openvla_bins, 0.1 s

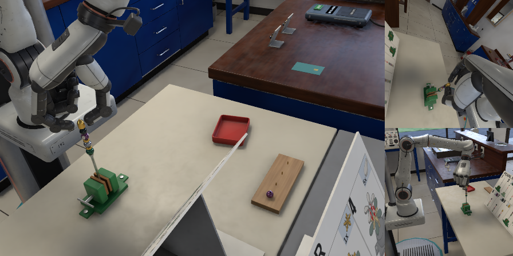R -210 -3 664, 9 79 60, -93 29 -24, 5, tips 24 47 155, 25 86 157, 9 61 105, -14 57 93, -31 55 84. Camera 579, -8 -79 -61

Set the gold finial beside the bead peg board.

129 128 128 129 141 139 0 128 128 128 129 127 128 128 128 128 128 128 128 128 128 128
